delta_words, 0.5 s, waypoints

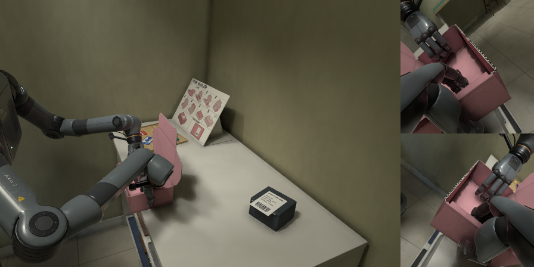R -165 648 798, 1 100 0, -43 0 90, 11, tips 17 37 121, 25 64 124, 6 65 124, -15 72 120. L -253 662 991, 1 100 0, -42 0 91, 59, tips 17 -9 124, 27 -84 125, 6 -85 124, -16 -85 121. Base. Camera 681, 1 42 91, 100 -3 0

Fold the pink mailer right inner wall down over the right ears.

R right 1 down 1 away 1 tipaway 0 open 4t500491503i499493501m500494501r500492501 L left 3 down 13 away 4 tipaway 2 tipleft 1 close 2t499500500i499506500m500497501r500500500 B500500500
